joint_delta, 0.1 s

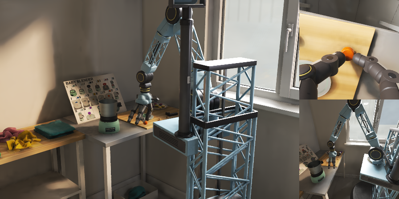R joints 7 26 16 127 -14 29 -93, 561 53 52, 0 0 -100, -37 93 0, 12, tips 0 -19 176, 30 124 157, 0 17 178, -30 124 157. Torso joints 441. Base. Camera -1301 1128 776, 83 -49 -27, -51 -86 0

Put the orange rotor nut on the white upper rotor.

R497505497501497493503499t500499500i500500500m500500499
